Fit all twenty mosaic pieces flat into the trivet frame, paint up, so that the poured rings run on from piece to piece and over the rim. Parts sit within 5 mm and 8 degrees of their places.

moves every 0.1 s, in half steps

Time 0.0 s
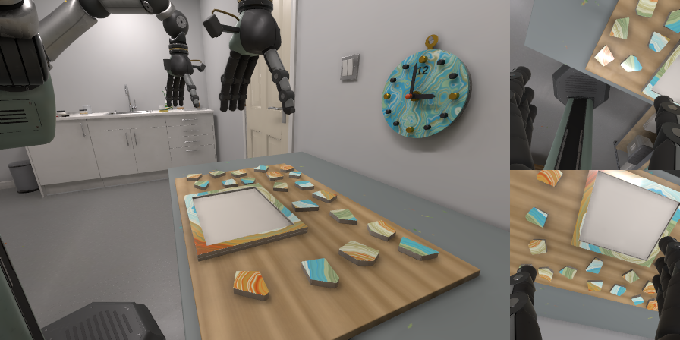C518 R499506362499600500431499573126t500425645i523574647m500574647r477574647e437418320 L439505456500600499568499427126t500576645i523426647m500426647r477426647e366423477

R496498500 L496498500
Li500498499r500498499
Li500490495r500490495
Li500486493r500486493
Li500480489r500480489
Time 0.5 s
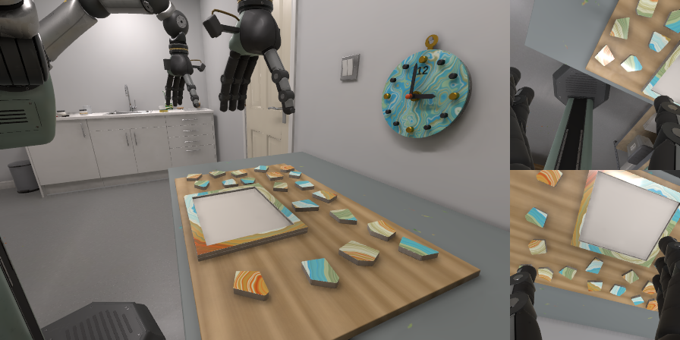C518 R499506362499600500431499573126t500425645i523574647m500574647r477574647e437418320 L439505456500600499568499427126t500576645i523415641m500426647r477415641e366423477

Li500485491r500485491
Li500487491r500487491
Li500492493r500492493
hold
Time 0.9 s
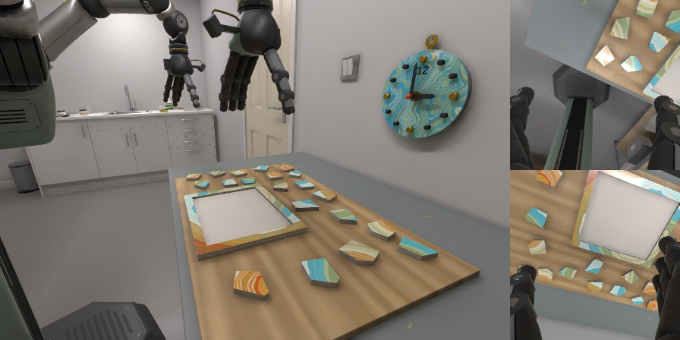C518 R499506362499600500431499573126t500425645i523574647m500574647r477574647e437418320 L439505456500600499568499427126t500576645i523400631m500426647r477400631e366423477

hold
Ri500503499r500503499
Ri500511495r500511495
Ri500520489r500520489
Ri500519489r500519489
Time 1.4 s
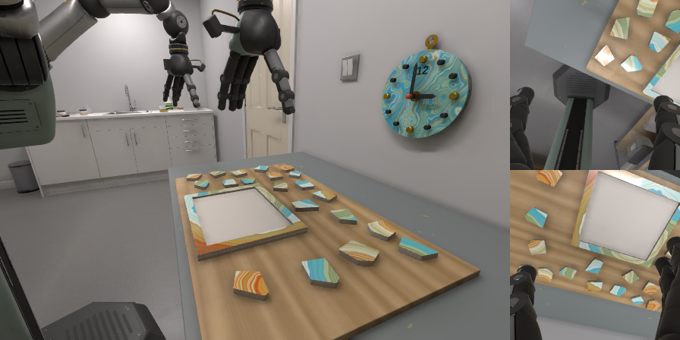C518 R499506362499600500431499573126t500425645i523584642m500574647r477584642e437418320 L439505456500600499568499427126t500576645i523398629m500426647r477398629e366423477

Ri500516489r500516489
Ri500511491r500511491
Ri500507494r500507494
hold
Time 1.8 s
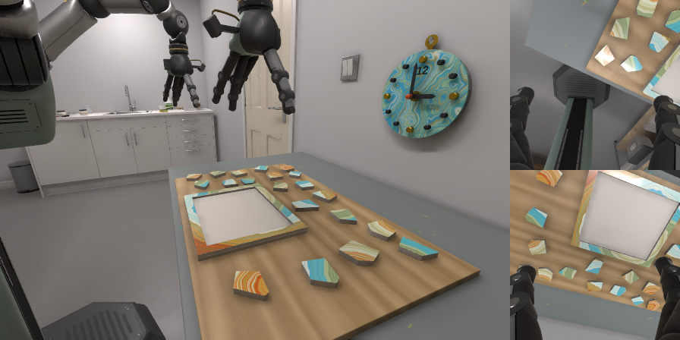C518 R499506362499600500431499573126t500424645i523601630m500574647r477601630e437418320 L439505456500600499568499427126t500576645i523398629m500426647r477398629e366423477

hold
hold
R498498496500502500500
R498500492502504500500
R497504486504506500500
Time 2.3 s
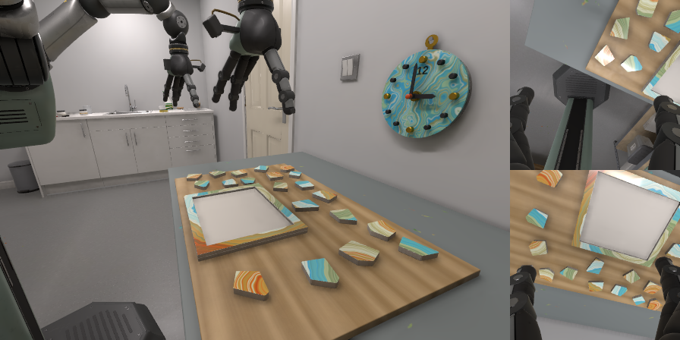C518 R499506361499600501432499574126t500424645i523602629m500574647r477602629e437418319 L439505456500600499568499427126t500576645i523398629m500426647r477398629e366423477

R495506480504510500500
R495510476506512502500
R495514476508514502500
R495518474508516502500
